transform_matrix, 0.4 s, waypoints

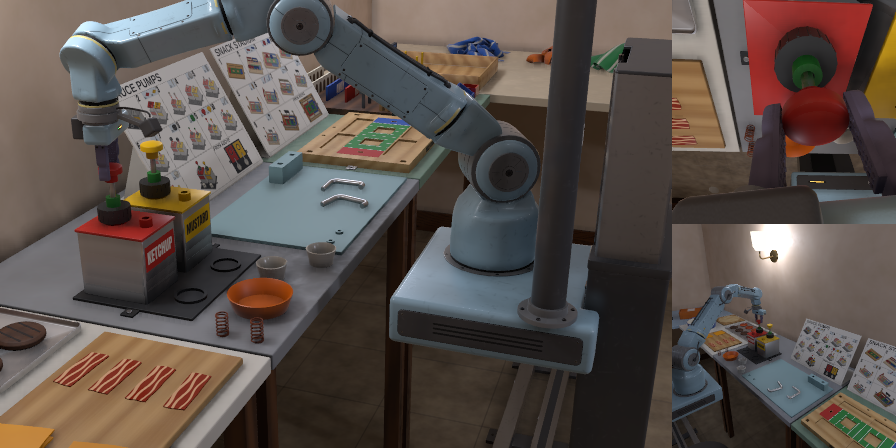R 656 256 213, 1 0 -100, 25 -97 0, 37. Base. Camera -178 1432 688, 32 -87 -38, -94 -34 -1
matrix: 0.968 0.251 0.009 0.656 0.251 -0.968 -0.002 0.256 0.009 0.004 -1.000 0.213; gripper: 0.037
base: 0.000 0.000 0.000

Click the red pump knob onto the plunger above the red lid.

matrix: 0.968 0.250 0.003 0.656 0.250 -0.968 0.005 0.256 0.004 -0.004 -1.000 0.213; gripper: 0.049
